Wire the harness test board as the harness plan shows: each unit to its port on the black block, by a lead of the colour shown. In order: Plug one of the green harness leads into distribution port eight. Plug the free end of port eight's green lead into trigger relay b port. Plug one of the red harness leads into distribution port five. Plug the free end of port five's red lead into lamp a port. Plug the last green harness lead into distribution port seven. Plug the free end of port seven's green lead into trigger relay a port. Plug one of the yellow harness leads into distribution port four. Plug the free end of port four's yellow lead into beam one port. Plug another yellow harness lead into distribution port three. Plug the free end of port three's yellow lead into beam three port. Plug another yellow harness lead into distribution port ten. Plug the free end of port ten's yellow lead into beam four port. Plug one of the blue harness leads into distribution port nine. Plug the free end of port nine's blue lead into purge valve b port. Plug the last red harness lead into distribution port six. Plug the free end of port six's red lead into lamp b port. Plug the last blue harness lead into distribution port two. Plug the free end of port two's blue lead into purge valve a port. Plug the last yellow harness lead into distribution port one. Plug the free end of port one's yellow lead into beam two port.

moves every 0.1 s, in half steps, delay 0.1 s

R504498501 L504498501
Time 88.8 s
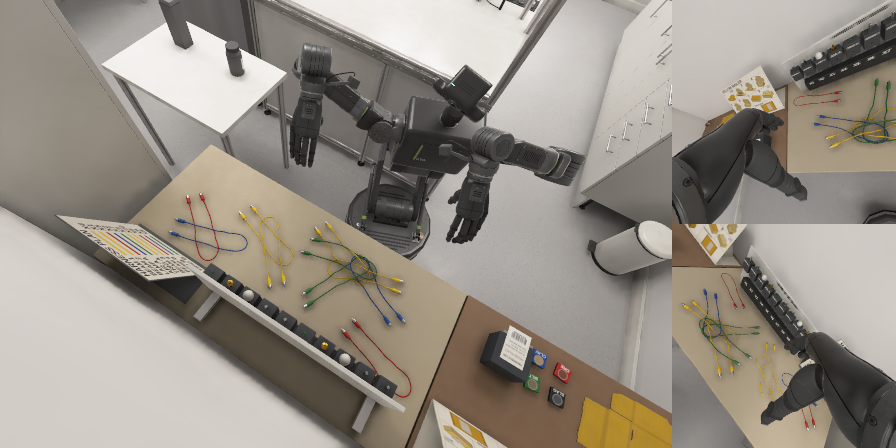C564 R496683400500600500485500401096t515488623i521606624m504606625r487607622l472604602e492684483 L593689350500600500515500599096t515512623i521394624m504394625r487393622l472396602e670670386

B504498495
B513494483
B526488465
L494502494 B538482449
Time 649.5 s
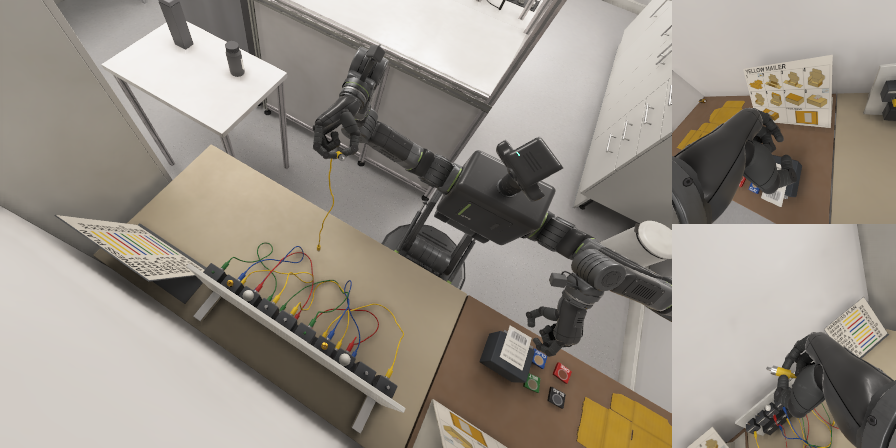C564 R511635353522538410403500476001t517534606i518557608m507545562r490543556l478541551e533690432 L638701277473596498493500600012t517472607i517434608m506457574r490460566l479461559e724680295

hold
hold
hold
hold
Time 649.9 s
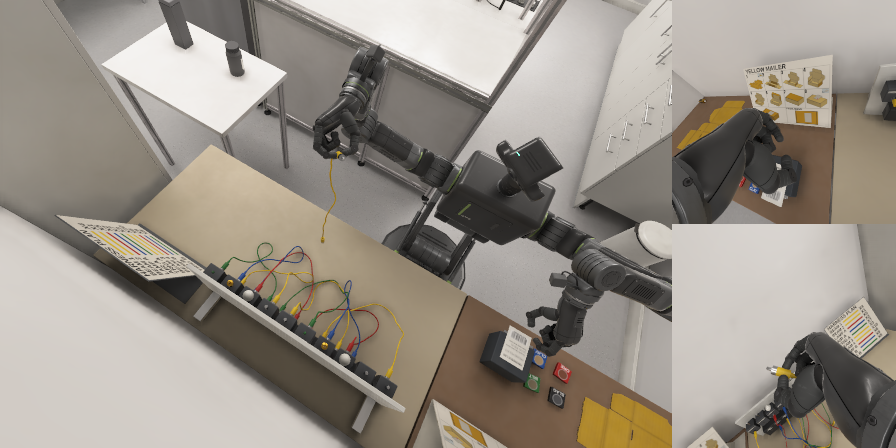C564 R511635353522538410403500476001t517534606i518557608m507545562r490543556l478541551e533690432 L638701277473596498493500600012t517472607i517434608m506457574r490460566l479461559e724680295

hold
hold
hold
hold
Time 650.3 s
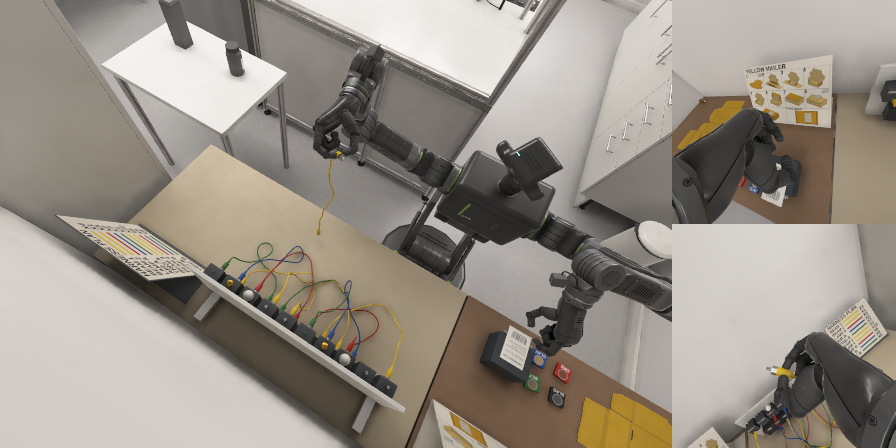C564 R511635353522538410403500476001t517534606i518557608m507545562r490543556l478541551e533690432 L638701277473596498493500600012t517472607i517434608m506457574r490460566l479461559e724680295

hold
hold
hold
hold
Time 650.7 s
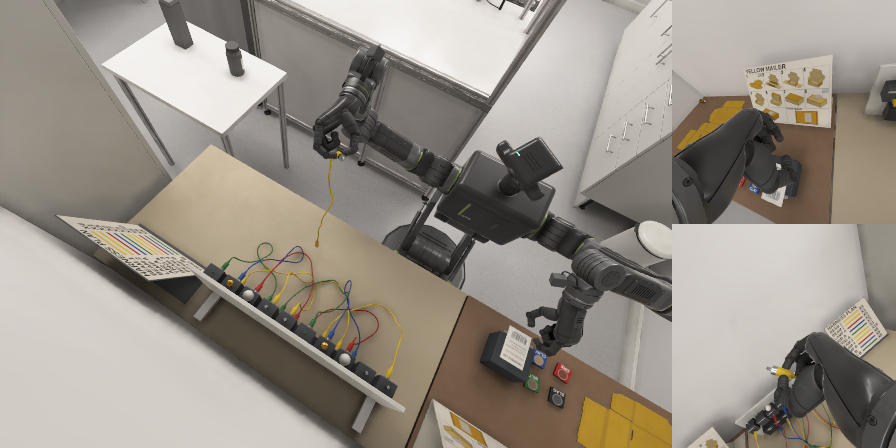C564 R511635353522538410403500476001t517534606i518557608m507545562r490543556l478541551e533690432 L638701277473596498493500600012t517472607i517434608m506457574r490460566l479461559e724680295

hold
hold
hold
hold
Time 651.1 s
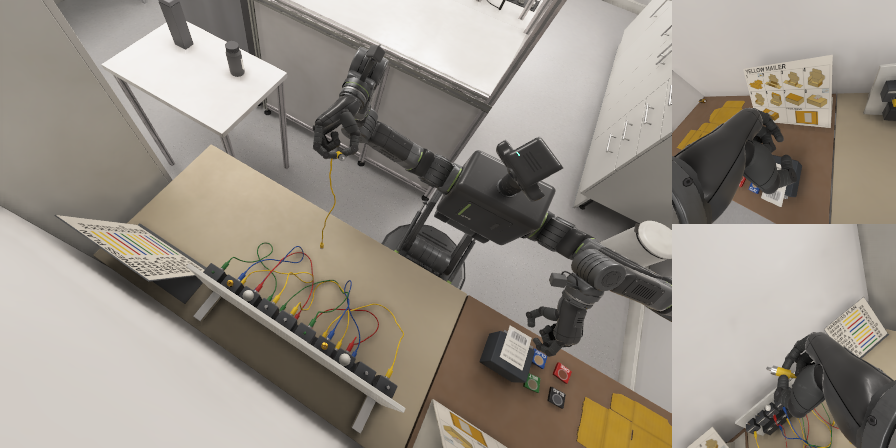C564 R511635353522538410403500476001t517534606i518557608m507545562r490543556l478541551e533690432 L638701277473596498493500600012t517472607i517434608m506457574r490460566l479461559e724680295

hold
hold
hold
hold
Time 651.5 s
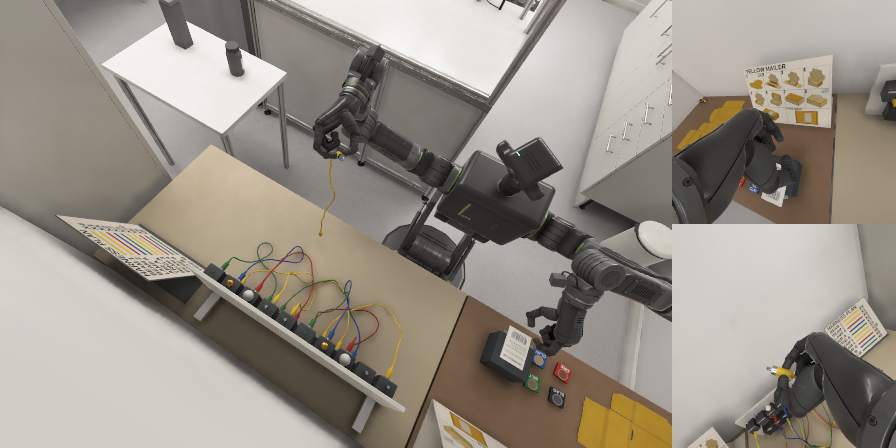C564 R511635353522538410403500476001t517534606i518557608m507545562r490543556l478541551e533690432 L638701277473596498493500600012t517472607i517434608m506457574r490460566l479461559e724680295

hold
hold
hold
hold
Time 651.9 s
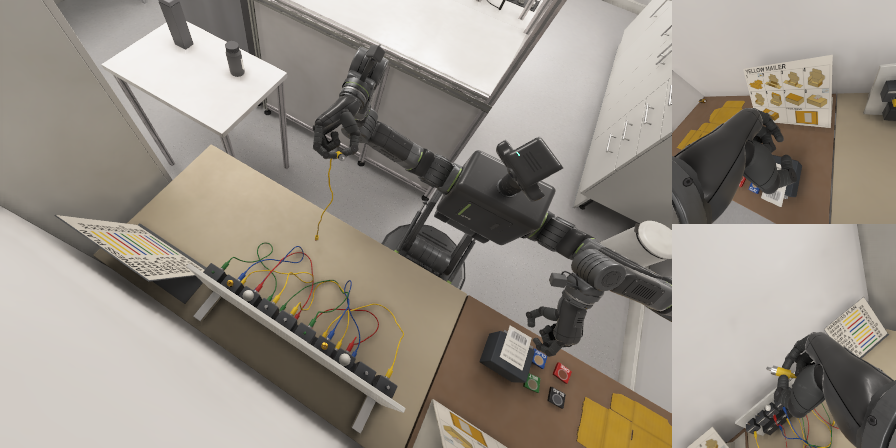C564 R511635353522538410403500476001t517534606i518557608m507545562r490543556l478541551e533690432 L638701277473596498493500600012t517472607i517434608m506457574r490460566l479461559e724680295

hold
hold
hold
hold
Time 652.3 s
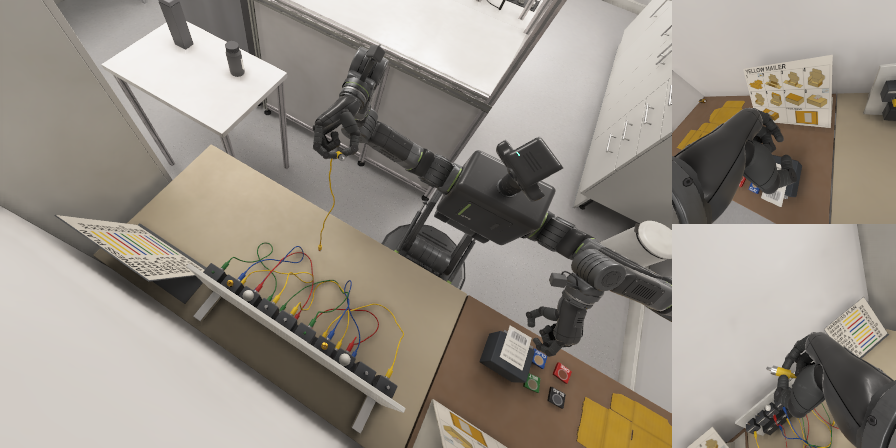C564 R511635353522538410403500476001t517534606i518557608m507545562r490543556l478541551e533690432 L638701277473596498493500600012t517472607i517434608m506457574r490460566l479461559e724680295

hold
hold
hold
hold
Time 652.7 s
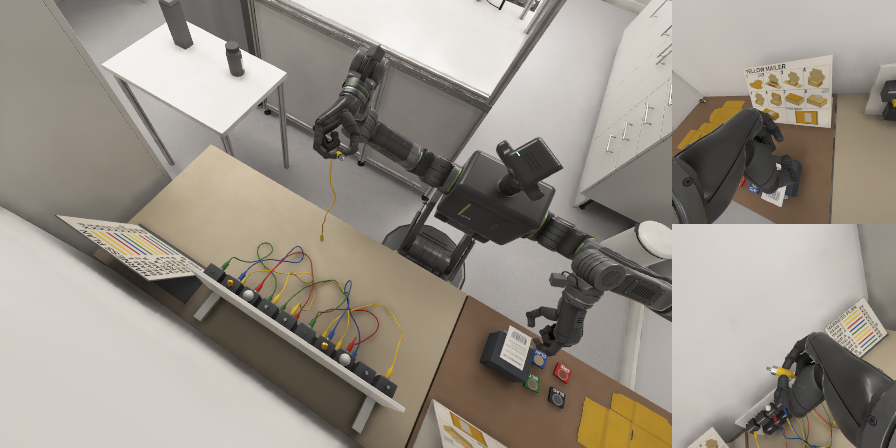C564 R511635353522538410403500476001t517534606i518557608m507545562r490543556l478541551e533690432 L638701277473596498493500600012t517472607i517434608m506457574r490460566l479461559e724680295

hold
hold
hold
hold
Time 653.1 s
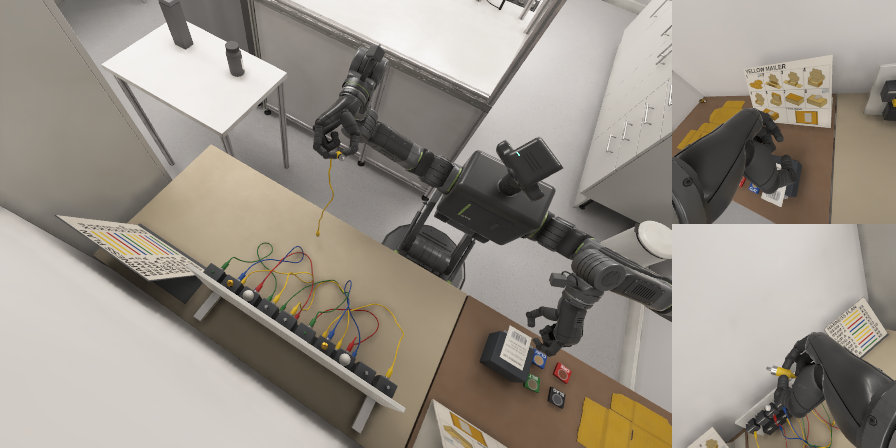C564 R511635353522538410403500476001t517534606i518557608m507545562r490543556l478541551e533690432 L638701277473596498493500600012t517472607i517434608m506457574r490460566l479461559e724680295

hold
hold
hold
hold
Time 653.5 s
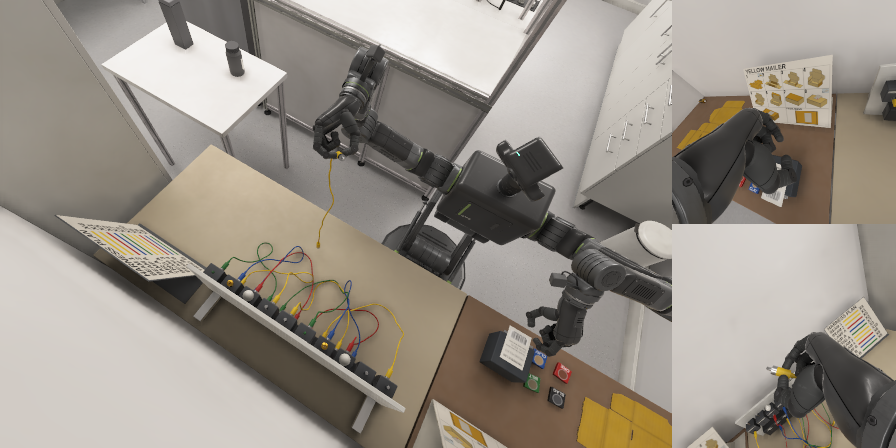C564 R511635353522538410403500476001t517534606i518557608m507545562r490543556l478541551e533690432 L638701277473596498493500600012t517472607i517434608m506457574r490460566l479461559e724680295

hold
hold
hold
hold
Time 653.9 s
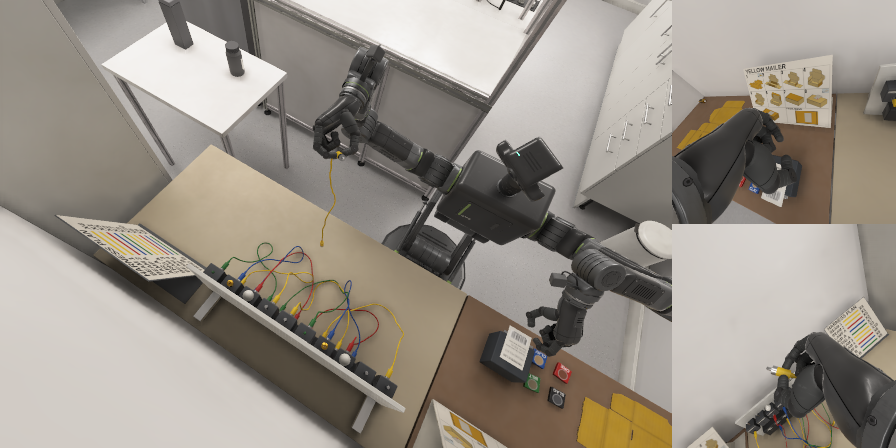C564 R511635353522538410403500476001t517534606i518557608m507545562r490543556l478541551e533690432 L638701277473596498493500600012t517472607i517434608m506457574r490460566l479461559e724680295

hold
hold
hold
hold
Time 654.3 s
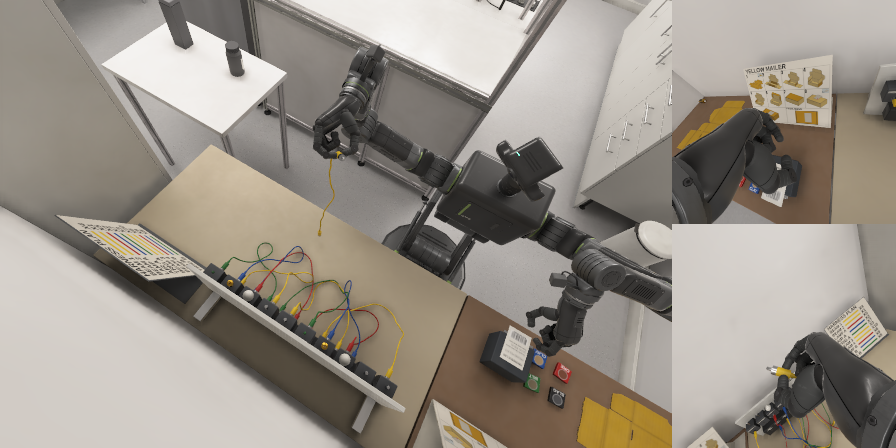C564 R511635353522538410403500476001t517534606i518557608m507545562r490543556l478541551e533690432 L638701277473596498493500600012t517472607i517434608m506457574r490460566l479461559e724680295

hold
hold
hold
hold
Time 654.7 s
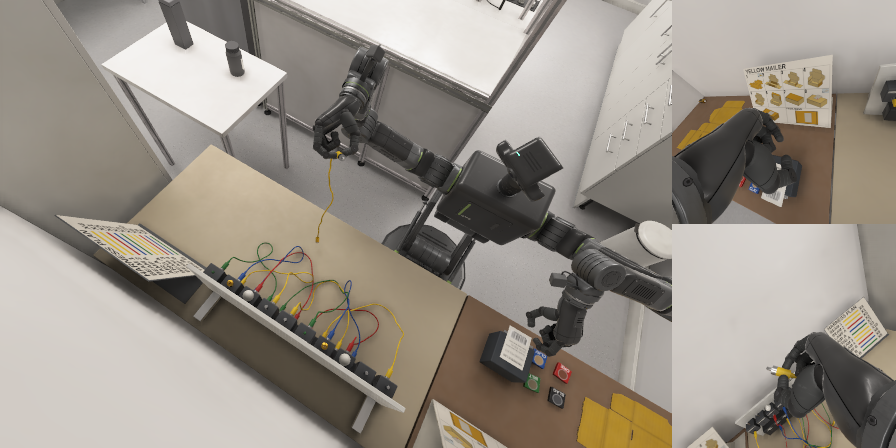C564 R511635353522538410403500476001t517534606i518557608m507545562r490543556l478541551e533690432 L638701277473596498493500600012t517472607i517434608m506457574r490460566l479461559e724680295

hold
hold
hold
hold
